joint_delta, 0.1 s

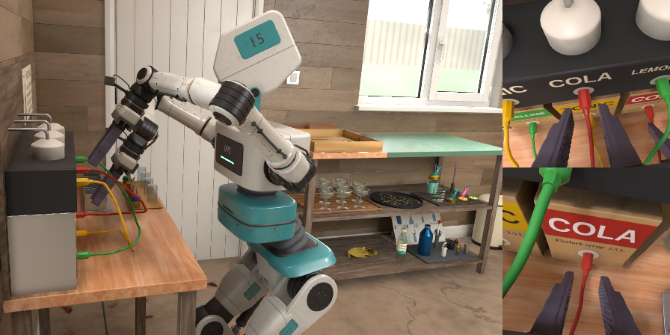R joints 122 33 -113 117 -104 72 -88, 518 -127 92, 56 -5 -83, -8 -100 0, 34. L joints 130 17 -100 90 -83 78 -113, 544 24 250, 56 -6 -82, -10 -99 0, 34. Torso joints 199. Base. Camera 734 1327 551, -44 -87 -23, -90 44 6

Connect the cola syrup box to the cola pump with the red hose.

R550519537534565544494500 L526524517550517522525500 B500500500
